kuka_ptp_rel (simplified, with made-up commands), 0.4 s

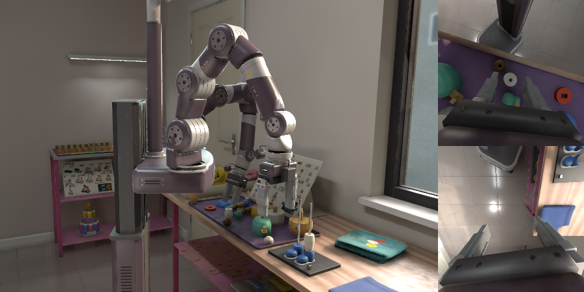R joints 40 11 23 115 0 31 14, 303 -395 288, 0 0 -100, 81 58 0, 94. L joints 32 48 27 110 1 20 0, 235 297 99, -34 -22 -91, -53 85 0, 53. Torso joints 836. Base. Camera 92 -1397 606, 5 99 -15, 100 -5 1

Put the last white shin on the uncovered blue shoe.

R: PTP_REL {A1 0.10, A2 -0.67, A3 1.37, A4 -0.80, A5 0.05, A6 0.10, A7 -0.15}
L: PTP_REL {A1 -0.05, A2 10.12, A3 -3.19, A4 -3.54, A5 -0.02, A6 -3.25, A7 0.07}
